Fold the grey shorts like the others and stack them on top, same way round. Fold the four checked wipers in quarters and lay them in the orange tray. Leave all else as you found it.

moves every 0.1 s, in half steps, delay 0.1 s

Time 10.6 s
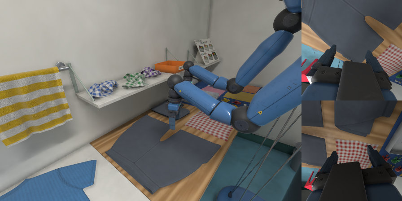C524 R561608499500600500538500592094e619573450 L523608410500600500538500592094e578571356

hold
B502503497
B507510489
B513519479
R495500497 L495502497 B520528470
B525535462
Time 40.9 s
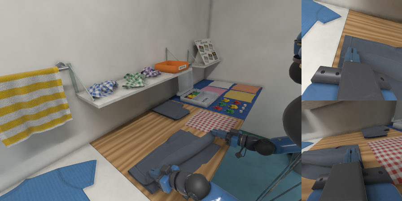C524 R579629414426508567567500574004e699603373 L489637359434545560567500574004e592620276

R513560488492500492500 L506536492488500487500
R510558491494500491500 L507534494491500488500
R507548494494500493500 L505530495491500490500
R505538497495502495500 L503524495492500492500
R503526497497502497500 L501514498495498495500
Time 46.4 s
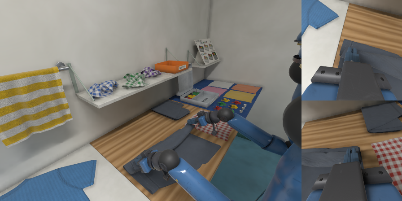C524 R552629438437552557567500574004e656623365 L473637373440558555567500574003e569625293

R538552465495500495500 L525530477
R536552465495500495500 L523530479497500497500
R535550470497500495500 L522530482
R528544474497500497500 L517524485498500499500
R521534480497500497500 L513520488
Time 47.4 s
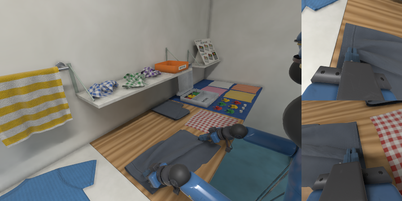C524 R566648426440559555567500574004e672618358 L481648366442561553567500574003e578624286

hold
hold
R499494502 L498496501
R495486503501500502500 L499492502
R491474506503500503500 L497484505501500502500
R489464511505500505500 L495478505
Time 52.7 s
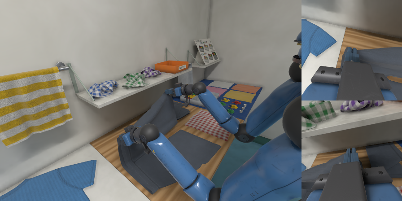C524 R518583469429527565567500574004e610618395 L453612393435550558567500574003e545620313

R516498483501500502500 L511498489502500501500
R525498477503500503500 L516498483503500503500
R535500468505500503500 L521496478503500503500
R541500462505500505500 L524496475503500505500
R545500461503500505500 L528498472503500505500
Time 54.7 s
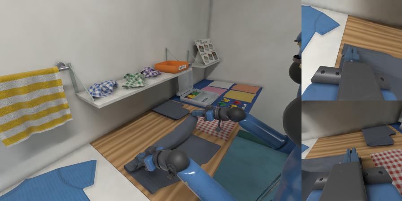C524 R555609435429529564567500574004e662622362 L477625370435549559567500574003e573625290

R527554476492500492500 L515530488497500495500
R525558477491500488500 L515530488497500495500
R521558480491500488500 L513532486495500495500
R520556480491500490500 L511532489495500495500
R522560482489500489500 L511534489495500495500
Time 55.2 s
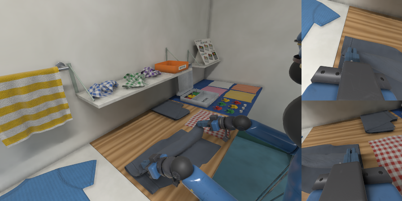C524 R562624429432540562567500574004e672618359 L481634367438554557567500574003e578624286

R520560482489500489500 L511534489495500495500
R518558483491500488500 L510536491495500495500
R515556486491498490500 L510536491497500495500
R511550489491498490500 L509532494497500495500
R510538491492500492500 L505526495
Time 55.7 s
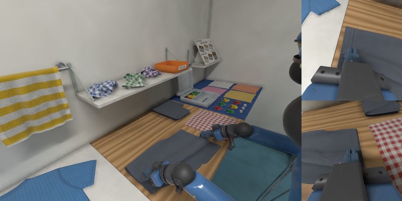C524 R567641424437552557567500574004e677616357 L484644364440559554567500574003e581624284

R507526494 L503518497498500499500
R503516497497500497500 L502510499
L500504500499500498500
hold
R502500499
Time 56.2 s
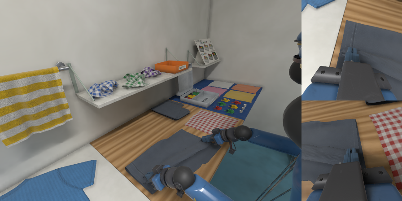C524 R569648423439558555567500574004e677615357 L484648363442561553567500574003e581623284

hold
R500500500500500500522 L500500500500500500523
hold
hold
hold
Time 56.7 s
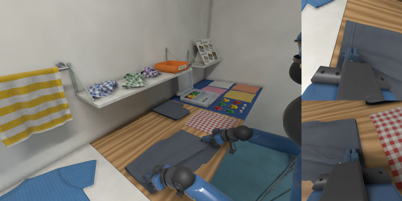C524 R569648423439558555567500574004e677615357 L484648363442561553567500574012e581623284

hold
hold
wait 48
L502498499
R502494499 L501494498
R503486497500500500504 L503488497500500500504
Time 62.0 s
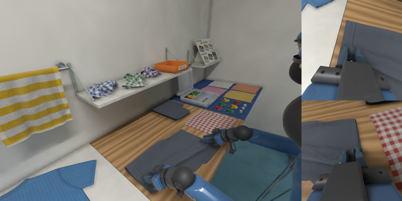C524 R569648423439558555567500574026e677615357 L485648363442562553567500574026e581623284

R505476495 L505476497
R505470495500502500514 L505468497498500499514
R503476497492506494500 L506476498492502492500
R498486499484508486514 L507486504486504487511
R487494499479510483500 L508492512483504484500
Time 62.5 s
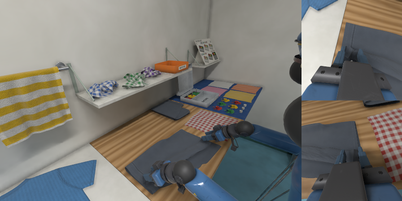C524 R570642422443562554569501572047e677616358 L486642363445566551568500573047e580624285

R480496501478512481511 L510496520483504482511
R473496501478512481500 L512496528480504480500
R468496503477512483510 L516496535480504480510
R458498505477512483500 L516496543483504482500
R450498505478512481509 L515496550483504482510
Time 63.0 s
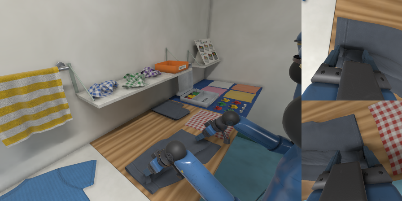C524 R563640422461581544577503564072e657623367 L490641370459582540571501571072e567625295

R444498507481510482500 L515498556483504482500
R441500510481510484508 L514500558483504484507
R441500512482508486500 L511500557486504487500
R445498511484508488504 L511498555489504489504
R455500508489506490500 L508498545491502490500
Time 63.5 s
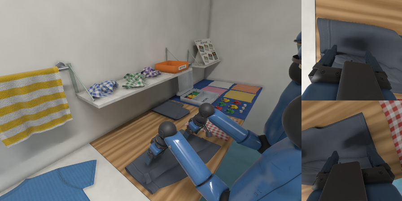C524 R547640425478592531583501556093e628624379 L493641386474592527574501568093e553623312

R463500508492504494500 L506500536494502491500
R476500504495504495500 L502500524497502495500
R486498502 L502498514
R494498502498500501500 L502498506499500498500
hold
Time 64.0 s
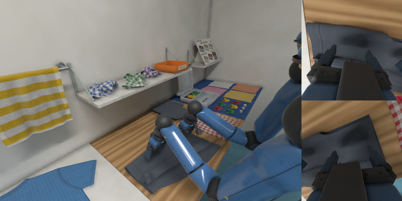C524 R539640426484595527585500553093e615621384 L494640393479595523574500567093e548619321

hold
L500500500
hold
R500502500
Re504492499 L502500499e503492497
Re505484497 Le505486495
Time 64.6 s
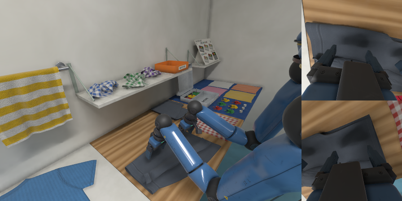C524 R539641426484595526585500553093e615621384 L494641393480595523574499567093e548619321

Re509480495 L500502500e506480492
Re511476495 Le506478492
Re511472495 Le508474490
Re511468495 Le508470490
Re513466494 Le508466490
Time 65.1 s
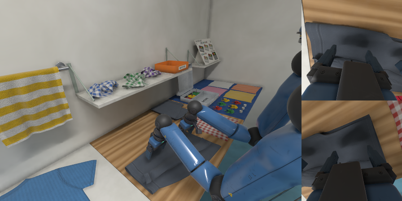C524 R539641426484595526585500553093e617615383 L494641394480595523574499567093e549613319

Re513464494 Le508464490
Re511462495 Le508464490
Re509462495 Le508464492
Re509462495 Le506464492
Re507462496 Le506462492
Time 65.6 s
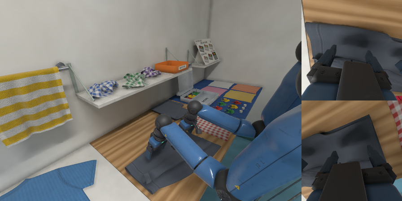C524 R539641426484595526585500553093e620605382 L494641394480595523574500567093e551603317

Re507464496 Le505464495
Re505468497 Le505470495
R499498498e504474499 L502498499e503474497
Re502478499 Le501480498
R500498500e502484499 Le501484498
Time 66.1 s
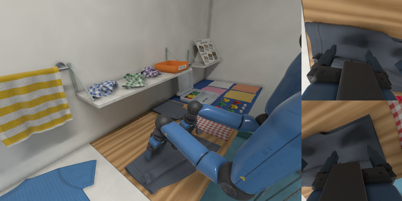C524 R539641426484595526585500553093e622596381 L494641394480595523574499567093e552594315

Re500490500
hold
L499498498
hold
L500498500
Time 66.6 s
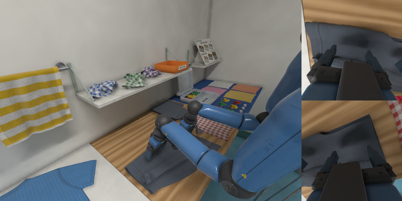C524 R539641426484595526585500553093e623593381 L494641393480595523574499567093e552592315

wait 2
R500500500499500498500 L499500498498500501500
R499502498498500499500 L497502497498500499500
R501506498495500497500 L497506495497500497500
R503510497493500496500 L495510491495498495500
R502516493490502494500 L494516487490498492500
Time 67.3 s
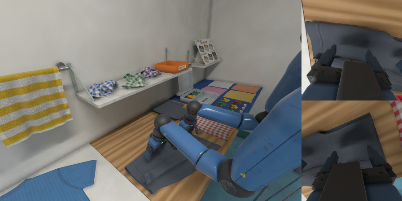C524 R539642426485596524585500553093e622593382 L494642392481596521574500567093e552592316

R504520491487502491500 L491520484487498491500
R508522490485500490500 L493522483487496489500
R509524487483500490500 L496524485486496487500
R511526487485502492500 L500526485486496487500
R513526486488502493500 L505526488489496490500
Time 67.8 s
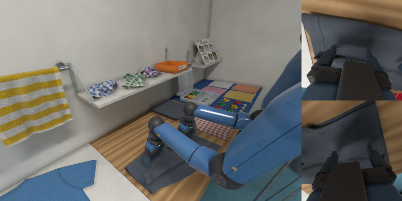C524 R541648423494599510586500552093e618592384 L492648388491599509572500569093e547590320

R513522486 L510520489495498495500
R515516488498500499500 L515516486
R518508483 L518510481
R520502480 L520502480500500500500
R521500480 L523500479
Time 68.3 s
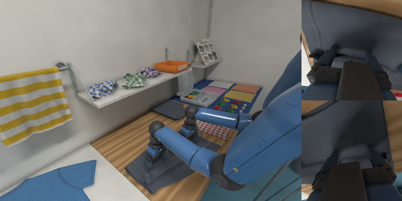C524 R545653419497600506586500551093e620593383 L495653384494600505571501570093e548590319

R523500479 L522500482
R521500480 L520500482
R522500482 L520498482
R522498482 L521500480
R523500479 L520500480
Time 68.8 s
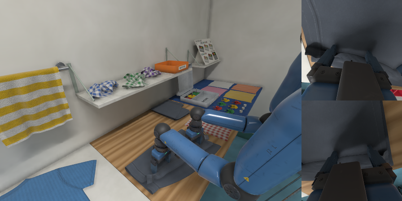C524 R551653413497600506586500551093e627594380 L501653379494600505571501570093e553592313

R521500480 L518500483
R520500482 L519500485
R517500485 L515498488
R513498486 L511500489
R510500491 L508500492
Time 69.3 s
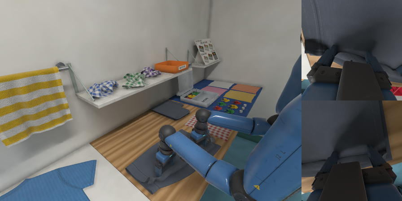C524 R557653408497600506586500551093e633595377 L506653375494600505571501570093e557594308

R507500494
L502500499
hold
hold
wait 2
R502500499 L501500498500502500500
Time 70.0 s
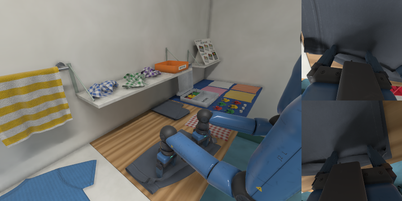C524 R558653407497600506586500551093e635595376 L507653374494600505571501570093e558594307

R505500497500498500500 L505500495500504500500
R508500492500496500500 L508500492500508500500
R511498489500494500500 L511498489500510500500
R517498485500492500500 L515498486500514500500
R520500482500492500500 L518500483500520500500
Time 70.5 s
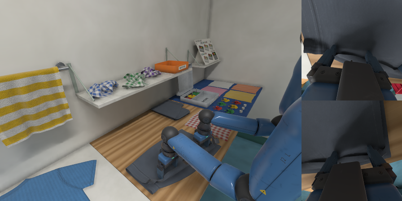C524 R561653405496600506584500555093e638595375 L510653372495600505577501564093e560595304

R520500480500490500500 L521500480500522500500
R521500480500490500500 L522498482500520500500
R522500482500492500500 L523500479499516498500
R520500482 L521500480499510498500
R520498480500498500500 L521500480500504500500
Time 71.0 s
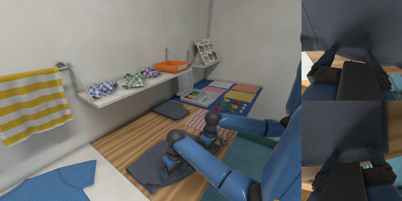C524 R566653400496600506579500561093e644595373 L515653366496600506586500550093e564595299

R520498480 L522500482
R520498482 L522498482
R520498482 L521498480
R518494483 L520494480
R517490485 L518488483
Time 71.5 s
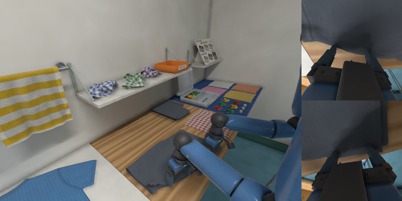C524 R571652395496600506579500561093e651595371 L521652361496600506587500550093e569595293

R513482488 L515482488
R510478491 L512480491
R507480494 L507480494
R503484497 L505484495
R501490498 L503490497
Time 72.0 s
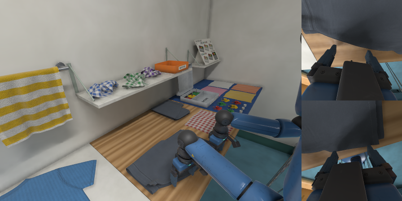C524 R574647392496600506579500561093e654594371 L524647358496600506587500550093e571595289

R502494499 L502494499
R500496500 L500496500
R500498500
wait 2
R500496500 L500496500
R500482500e500482500 L500482500e500482500
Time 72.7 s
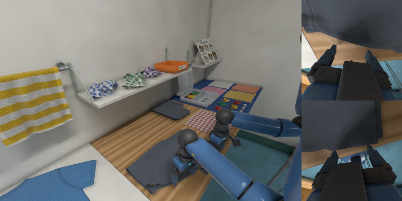C524 R575646392496600506579500561093e655594371 L525646358496600506587500550093e571595288

R500466500e500464500 L500466500e500464500
R500454500e498458501 L500456500e500458500
R500450500e498460501 L502450499e500460500
R500454500e498460501 L502452499e500460500
R500462500e500460500 L500460500e500460500
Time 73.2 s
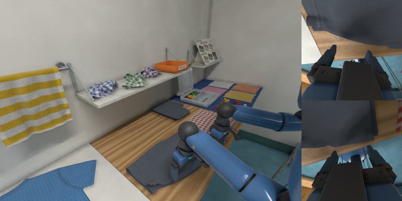C524 R575636392496600506579500561093e654586371 L525636358496600506587500550093e571587288

R500468500e500460500 L500468500e500460500
R500482500e500468500 L500482500e500468500
hold
hold
hold
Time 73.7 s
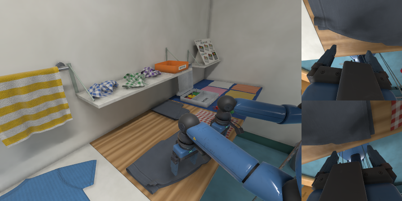C524 R575630392496600506579500561093e655577371 L525630358496600506587500550093e571578288

hold
hold
B501500504
B504500514
B507500528
B510500542
